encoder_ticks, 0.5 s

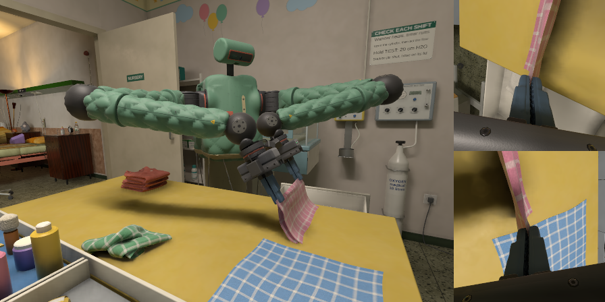R joints 90 41 -100 109 73 -52 -64, 800 -53 925, 34 38 -86, 58 64 51, 2. L joints 95 33 -106 126 66 -100 52, 635 96 926, 34 37 -86, -58 -64 -50, 2. Torso joints 652. Base. Camera 1330 -298 1143, -97 20 -16, 21 98 -2
3073,2520,909,3292,2880,1457,1317,2,3127,2420,838,3481,2798,906,2634,2,652,0,0,2048

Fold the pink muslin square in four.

3035,2577,906,3344,2795,1519,1347,6,3142,2349,773,3488,2781,896,2724,5,653,0,0,2048
